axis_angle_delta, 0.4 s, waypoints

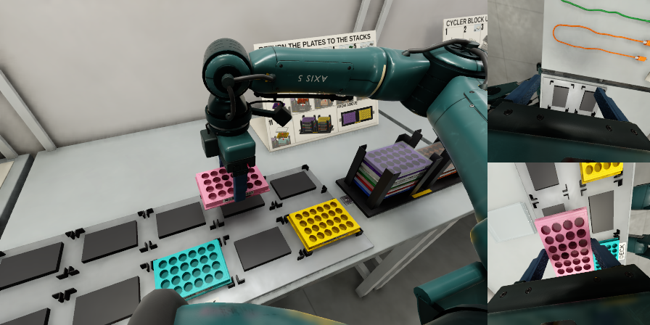R 403 -97 121, 0 1 -100, -100 -5 0, 80. L 290 436 164, -2 1 -100, 100 0 -2, 104. Base. Head -18 43. Camera 108 -26 443, 70 -23 -68, -31 -95 0

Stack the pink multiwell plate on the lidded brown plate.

right position: -0.8 -14.9 2.4; rotation: -0.78 0.61 -0.10 0.4; gripper: 7.0
left position: 0.0 0.0 0.0; rotation: 1.00 0.02 -0.03 0.1
